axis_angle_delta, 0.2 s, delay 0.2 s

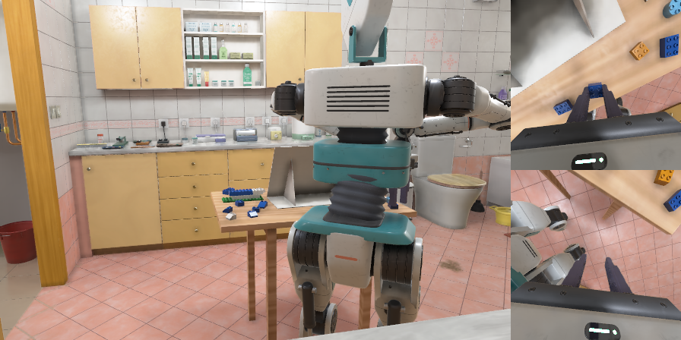R 260 -100 105, 0 0 -100, 83 -55 0, 46. L 406 109 63, 0 0 -100, 26 -97 0, 30. Base. Camera -1100 -186 475, 88 42 -19, 43 -90 -1

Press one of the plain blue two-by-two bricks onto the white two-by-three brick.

right position: 0.0 0.0 0.0
left position: -3.0 6.8 7.1; rotation: 0.01 0.01 1.00 15.3; gripper: 2.1
base: 0.0 0.0 0.0
